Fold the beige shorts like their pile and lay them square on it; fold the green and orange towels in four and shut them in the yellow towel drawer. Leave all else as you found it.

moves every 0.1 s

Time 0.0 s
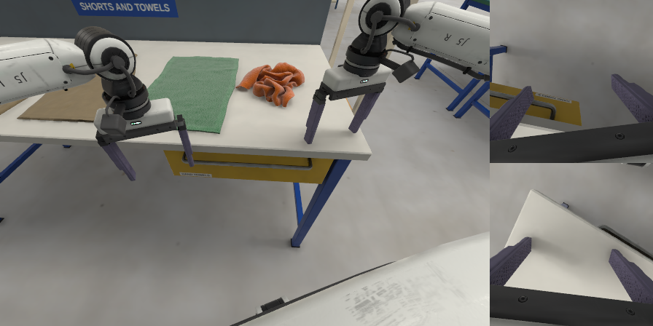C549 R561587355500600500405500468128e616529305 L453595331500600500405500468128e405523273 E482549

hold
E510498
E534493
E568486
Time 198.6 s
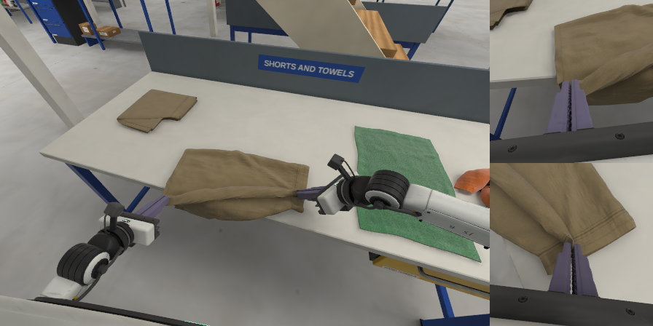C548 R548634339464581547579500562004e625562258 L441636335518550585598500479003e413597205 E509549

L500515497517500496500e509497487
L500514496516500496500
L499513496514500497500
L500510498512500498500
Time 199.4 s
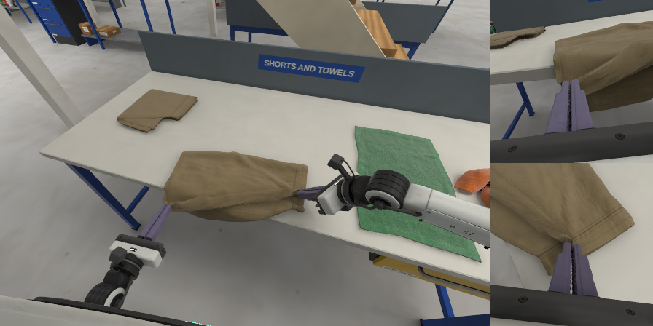C548 R548633339464581547579500562004e626562258 L440644333520519596598500479003e411596204 E509549

hold
hold
R499500495500500500519 L500501497500500500521
R498499491500500500540 L499502493500500500540
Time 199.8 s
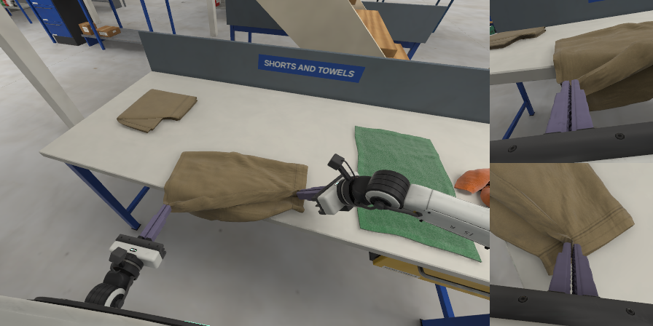C548 R547633338464581547579500562004e626562257 L440645333520519596598500479003e411596204 E509549

R498498491500500500540 L497503491499500500540e493494497
R499495492500500500540 L495501491497500501540e492492495
R500491494500500500540 L494495492493500502540e497491488
R500486497 L492489492489500502500e504491481
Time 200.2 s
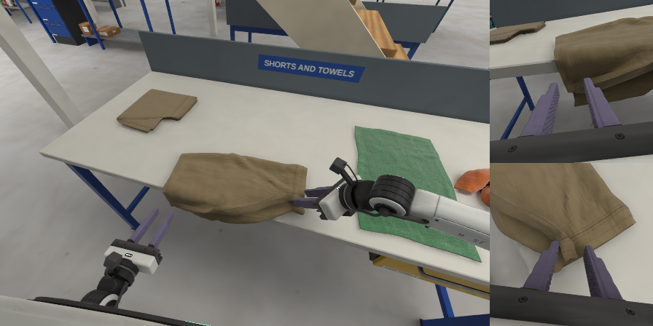C548 R547631335464581547579500562044e627562255 L438645329520524595598501480043e409593201 E509549

R500482499 L492482493488500502500e513493479
R501480499 L491477494489500502500e519497480
R501481499 L491476495491500502500
R501483500 L492479496493500502500
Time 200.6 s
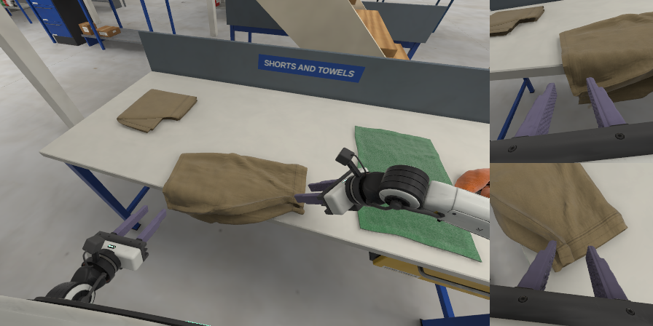C548 R547623335464581547579500562050e629558255 L435635326519540590598500479050e415591193 E509549

R500490500 L495488498496500501500
hold
L500500500
hold
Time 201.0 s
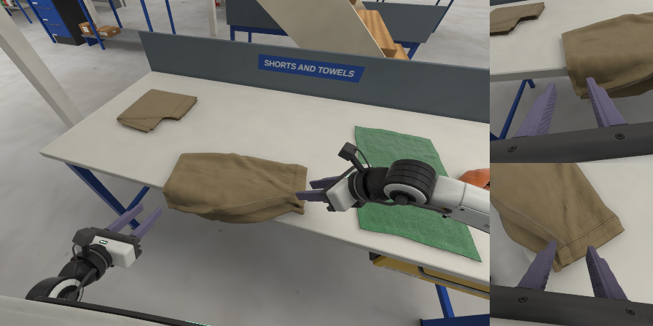C548 R547620334464581547579500562050e629557255 L433632326519543588598500479050e417591192 E509549

hold
hold
R498498505497503499511 L500492507498500501500
R495495510495505498523 L499483515495500501500
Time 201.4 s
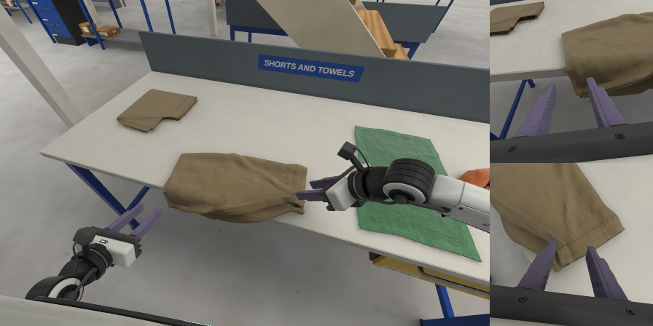C548 R547620335465582546580500560050e628557257 L433631327518544588598500479050e418592193 E509549

R493494513494507497500 L499479519493500501500
R492496513493508496529 L499479520493500502500
R490497514492508496500 L499477523492500502500
R488497516491509495519 L499475527491500502500
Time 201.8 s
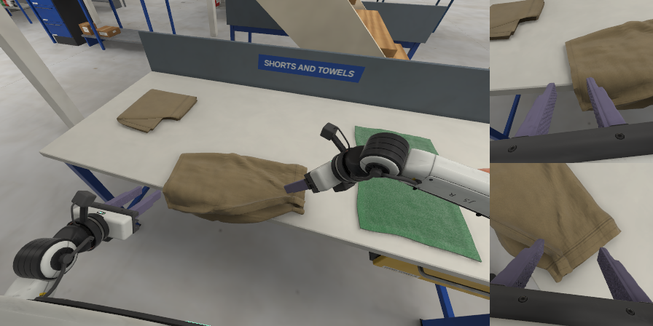C548 R544618341474588541586502551088e620557268 L433621336518554582598500479050e420601207 E509549

R485498517491510495500e469493535 L498475530490500502500
R483499517490511495520 L498476532489500502500
R481500516489511494500 L499477535488500503500
R479501516489511494500 L499479537488500503500
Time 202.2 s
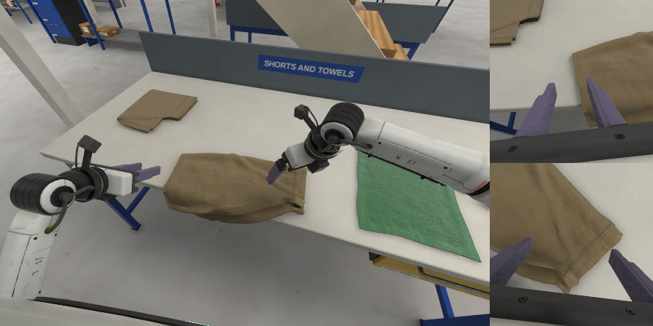C548 R536618348487595529593501537127e605555283 L432611350515567573598500479050e412605237 E509549

R478504515489512496500 L499482537488501503500
R476507513490513498500 L500485536489503503500
R475511511490512498500 L501486535490504503500
R476514511491511498500 L501488534491504502500e492471551
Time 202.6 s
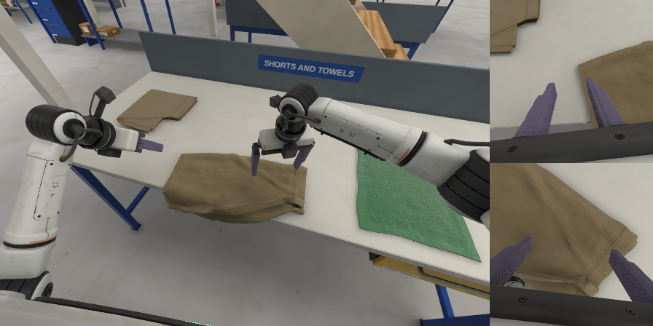C548 R526621354496599514598501519127e583553293 L432604366514579559597501476050e408596267 E509549

R477516510492510499500 L500490531492503502500e494472542
R479516508493509499500 L500493528493502502500e497473535
R481515506494508499500 L502495525494502501500e498474529
R484514506495507499500 L501496522495502501500
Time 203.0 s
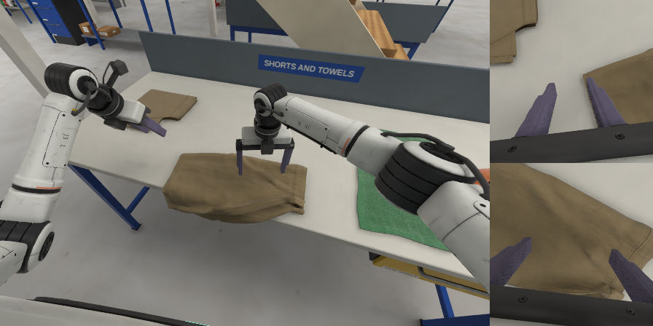C548 R516628357499600502600501505127e562553296 L432601378514586549596500472050e406583284 E509549

R490509504 L500497513
L501499504
hold
hold
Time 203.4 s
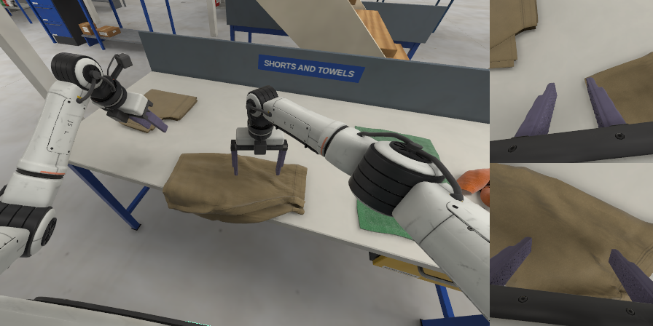C548 R513630358500600500600500502127e554553295 L432600381514587547596500471050e407580287 E509549

hold
R500500500
R502500498500499500500
R505500494500498500500
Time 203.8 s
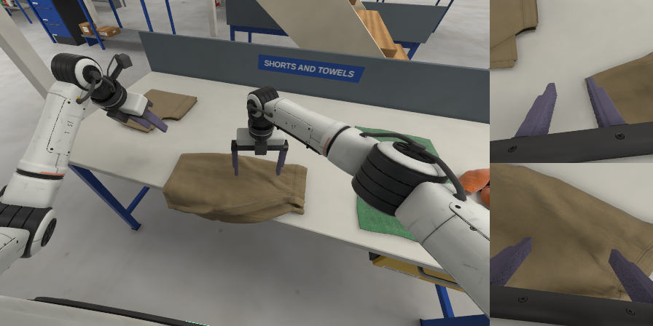C548 R514630357500600501600500503127e555553295 L432600381514587547596500471050e407581287 E509549

R508501491500496500500
R509501490500495500500
R508501489499495500500
R508502489499495500500
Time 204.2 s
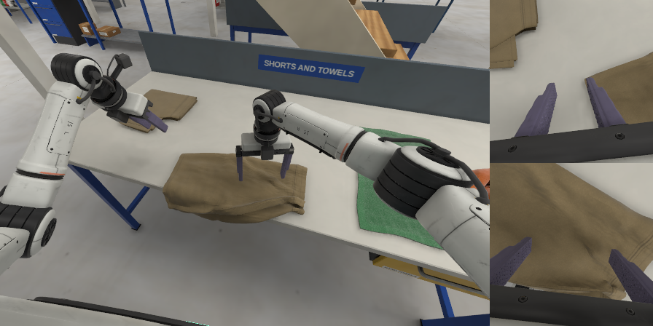C548 R518630353500600500600500510127e565555295 L432600381514587547596500471050e407581287 E509549

R508502490500495500500
R508503490500495500500
R507503490500494500500
R506504489500493500500
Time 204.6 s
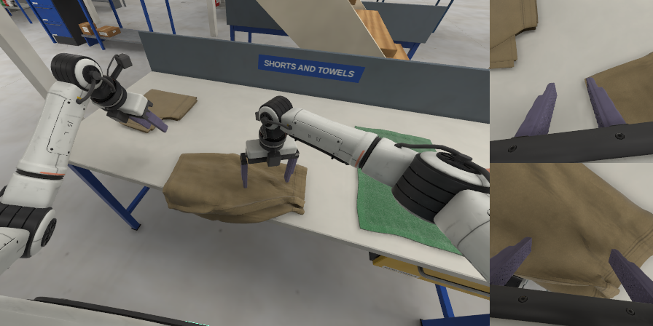C548 R521631349500600501599500517127e572557294 L432600381514587547596500471050e407581287 E509549

R506508489499494500500
R505514491
R504513490
R504508488
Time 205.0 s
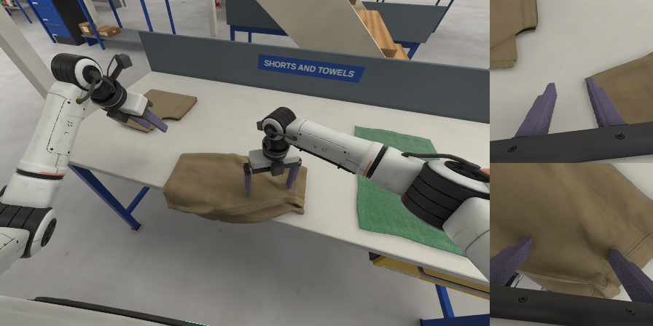C548 R523636344500600500597500522127e577560292 L432601381514587547596500471050e407581287 E509549

R504503484
R504501481
R503500479
R503499479
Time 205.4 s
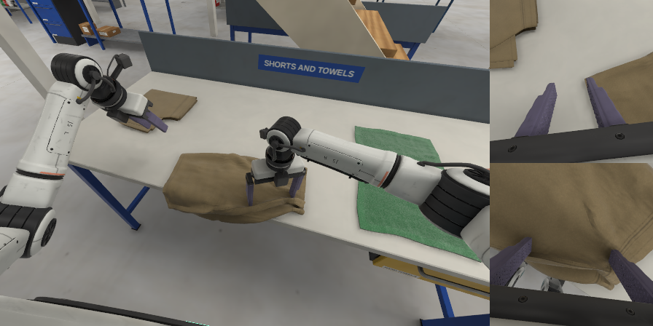C548 R525637336500600500597500522127e583561290 L432600381514587547596500471050e407581287 E509549

R503499480
R504498481
R503497482
R503496483
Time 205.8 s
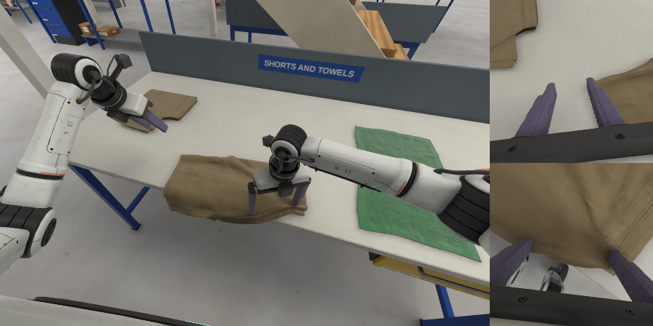C548 R526636328500600501597500522127e589562288 L432600381514587547596500471050e407581287 E509549

R503496485
R502495487
R501493489
R501492491
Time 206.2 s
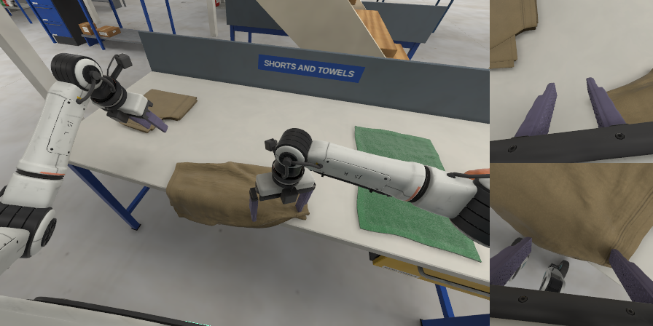C548 R527633322500600500597500522127e593562287 L432600381514587547596500471050e407581287 E509549

R501491492
R501491493
R501490494
R501490494
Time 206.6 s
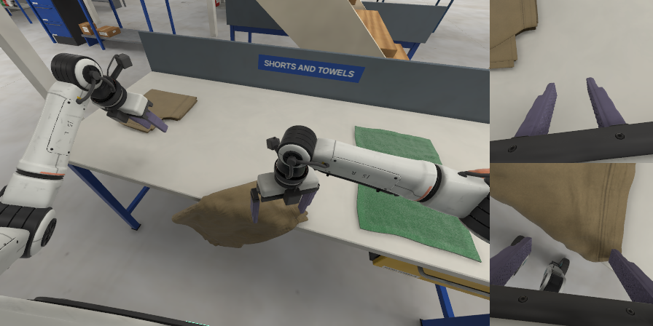C548 R527629319500600500597500522127e595561286 L432600381514587547596500471050e407581287 E509549

R501493495
R500497498
hold
hold
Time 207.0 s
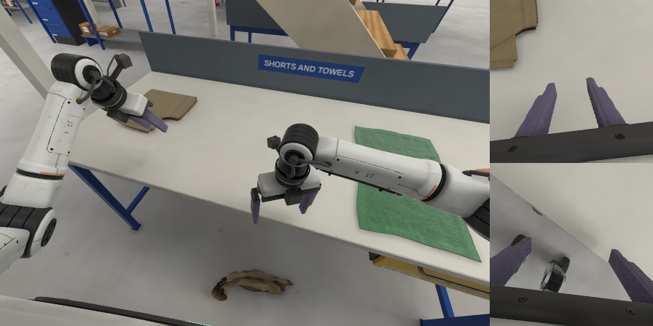C548 R528628318500600500597500522127e596560286 L432600381514587547596500471050e407581287 E509549

R500500500
hold
hold
hold
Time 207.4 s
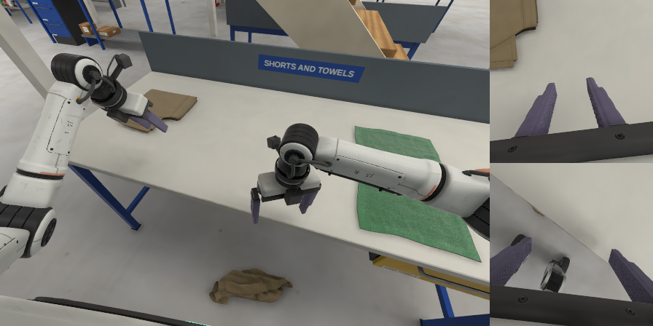C548 R528628318500600500597500522127e596560286 L432600381514587547596500471050e407581287 E509549

hold
hold
hold
hold
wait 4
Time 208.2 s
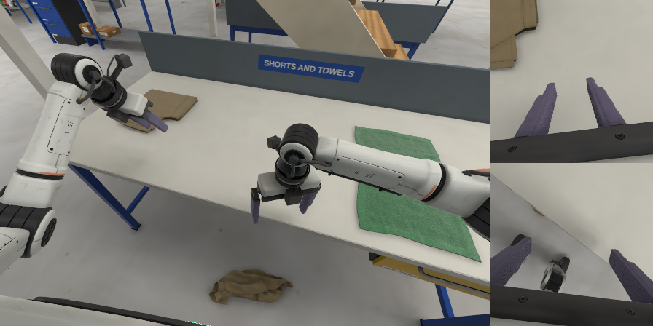C548 R528628318500600500597500522127e596560286 L432600381514587547596500471050e407581287 E509549

R504497498500501500496 L495500488498497500500e487496494
R509493496500501500492 L491500476496494500500e480496488
R511491496501501500500 L489500471495492499500e481498485
R510492496500502500487 L490500471495492499503e480495485
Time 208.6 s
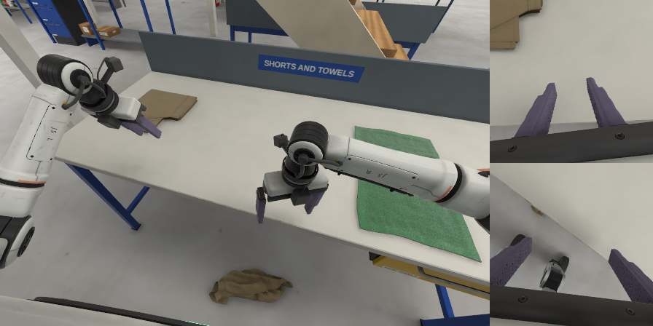C548 R531625317500600501598500521116e599559285 L429600372510589544598498480050e400580283 E509549

R511492495 L489501471495492499500e478492485
R511492495500502500494 L489502470494491499500e477490484
R512492494500502500500 L489501469494491499500e478489484
R513492494500502500494 L489501468494491499504e478487483
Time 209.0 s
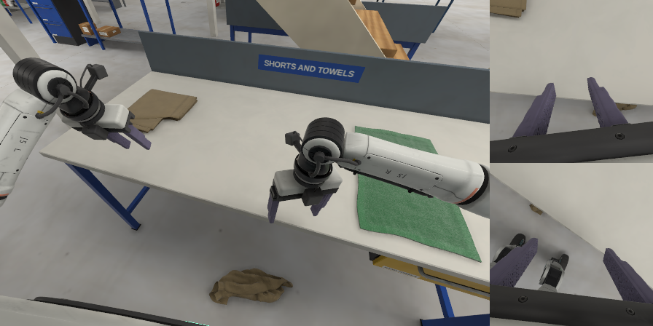C548 R536621315499600501598501518102e604557283 L424601358506592538600496494054e391576275 E509549

R513491493500502499500 L488502467494490499500e478485482
R514491492500502499494 L487501467493490499500e476480481
R515491492499503500500 L488502466493489499500e475474480
R516491492499503500493 L489502464493488499500e478476479
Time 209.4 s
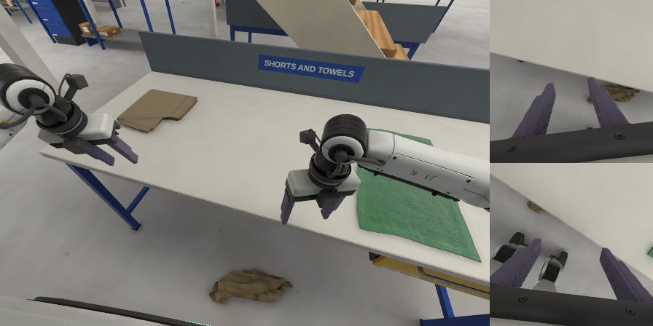C548 R543617311500600500599500514090e610555279 L419602343502595530599495511054e380567267 E509549

R516491491500502500500 L488502463492488499500e481478479
R517492490500502500492 L488503463492488499503e481472479
R518492489500503500500 L488503463492487499500e483471478
R519492488500503500491 L489503463491486498504e488479479
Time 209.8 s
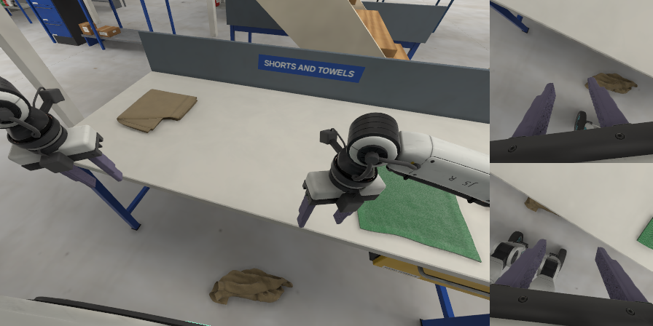C548 R550614307500600501600500510073e617553274 L414603327499598519595495530054e372556257 E509549

R520493487500503500500 L489503463491486498500e493492480
R521495487499503500492 L490504464491486499505e497502483
R521496486499503499500 L491505464490485499500e498504484
R522497486500503499496 L492505465491484499500e499502484
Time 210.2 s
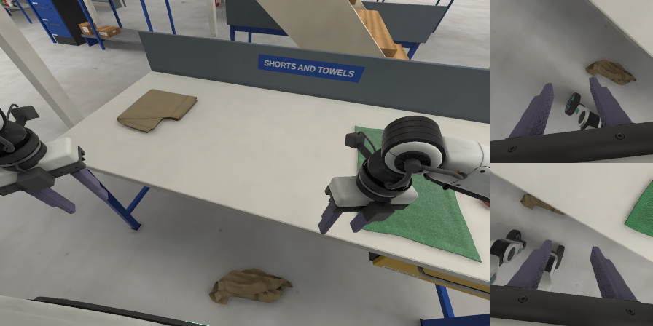C548 R559611301500600501600500506060e624551266 L410604312499600506586498551059e370555248 E509549

R522498485500504500500 L493506468493484499500e499503481
R523499484499504500500 L494508471495483499500e500505479
R523500482499504500500 L494515474497482500500e501507476
R523500481500504500500 L494521476498482500500e502508472
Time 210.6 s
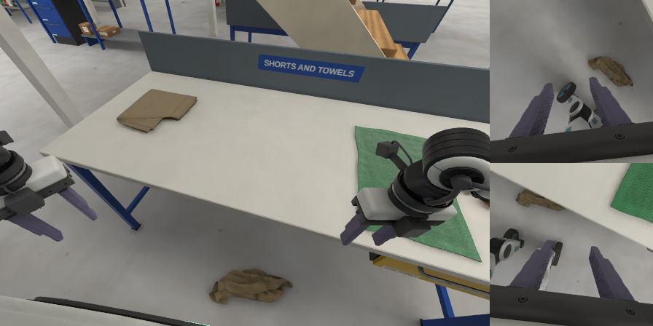C548 R569611294500600500600500499061e632548254 L407609299500600500569501572059e370558238 E509549

R524500481500504500500 L495528477499482500500e506513470
R524500480500504500500 L495533479500481501500e509517470
R524500479499504500500 L496537481500482501500
R524500479499504499500 L496540482500482501500
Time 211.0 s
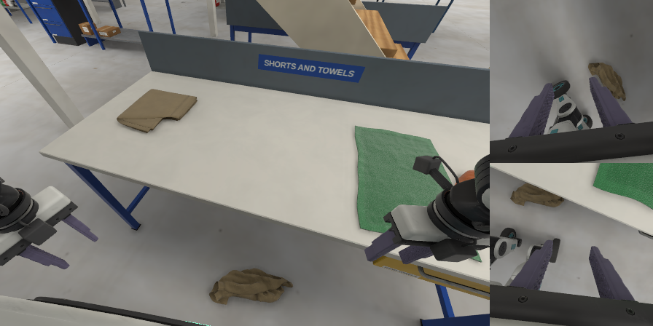C548 R579611286499600501600501494061e638544239 L406622291500600499550501587059e374564225 E509549

R523500480500504499500 L497541482500483500500
R522501480500504500500 L498540483500483500500e518519473
R522501480499504500500 L499539483500483501500e519519475
R521500481499503500500 L500537484501484501500
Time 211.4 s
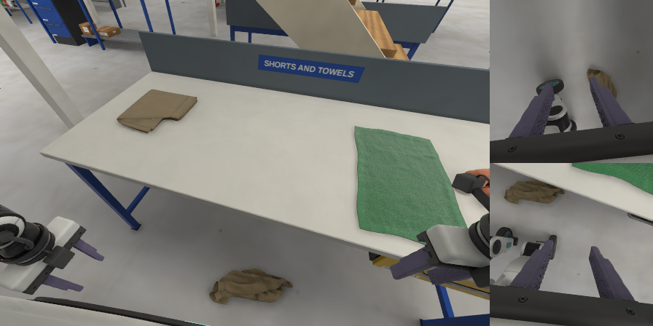C548 R590611277500600500599500487061e641539223 L405642283499600499522501597059e381572214 E509549

R519500483500504500500 L500535483500485500500
R519500483500504500500 L501533483500486500500
R518500484500504500500 L502531483500487500500
R517500485500504500500 L502530484500488500500
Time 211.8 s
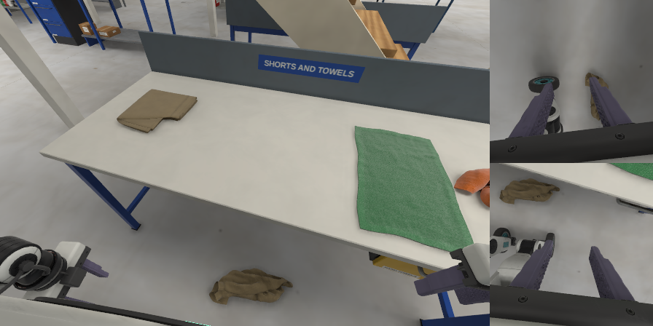C548 R598611270500600501598501481061e640532209 L405656276500600499502501600059e389577205 E509549

R515500486500504500500 L502529486500489501500
R515500486499504500500 L503529486500490501500e510504490
R514500487499504500500 L504528487501490500500e508502491
R514500488500503499500 L503527487500490500500
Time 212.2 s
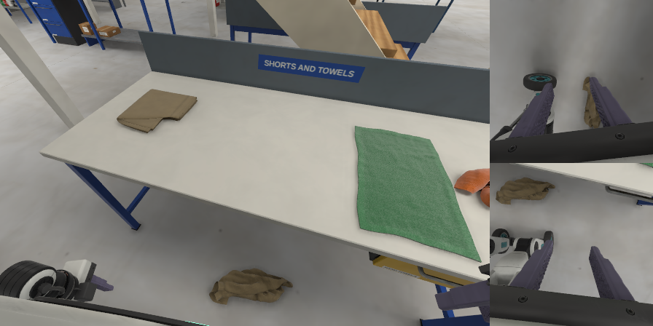C548 R604611264500600500597500476061e638527199 L407667270499600499488501599059e394580200 E509549

R513500488500503499500 L503526488500491500500
R512500488500503500500 L504525489500491500500
R512500490500503500500 L504524488500491500500
R512500490500503500500 L504524489501492500500
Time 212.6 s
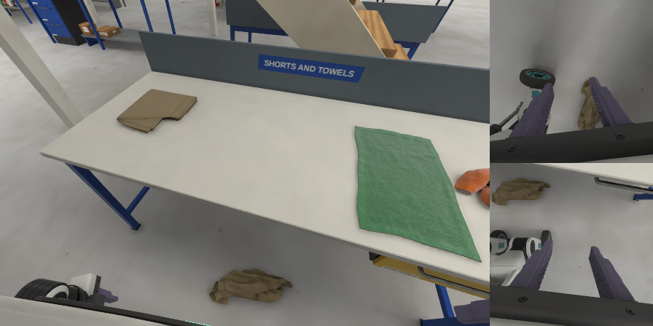C548 R610611259500600500596500472061e635523192 L408680264500600499472501596059e401584196 E509549

R511500490500503500500 L504524490501492500500
R510500490500503500500 L503522491500493501500
R506500494 L502513494500495501500
L501504497500498500500
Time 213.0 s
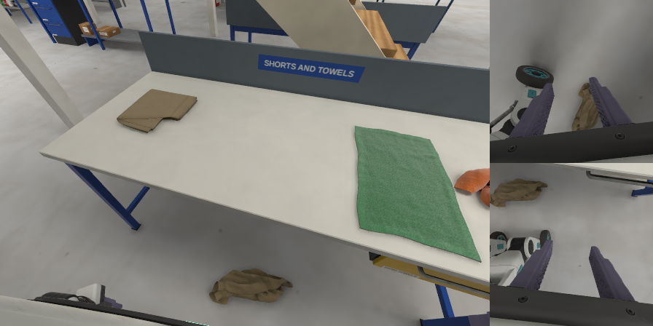C548 R613611256500600501595500468061e632520186 L410687261499600499464500593059e407587195 E509549

hold
hold
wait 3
L499500501
hold
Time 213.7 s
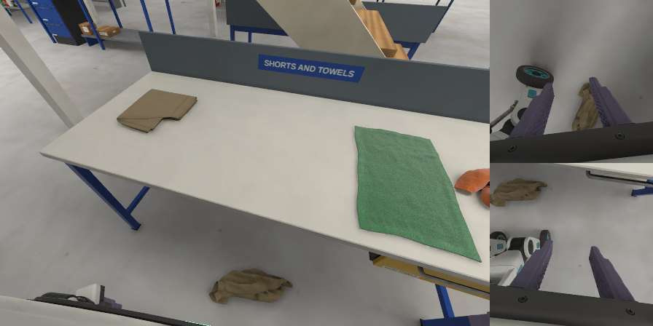C548 R613611256500600500595500468061e632520186 L409687261499600499464501593059e407587194 E509549

hold
hold
B500500495
B500500481
B500500463
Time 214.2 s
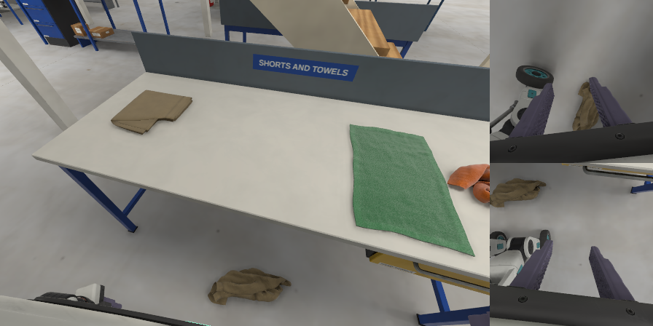C548 R613611256500600500595500468061e632520188 L409687261499600499464501593059e407587193 E509549

R501500499 B500500453
B500500456
B500500470
B500500487
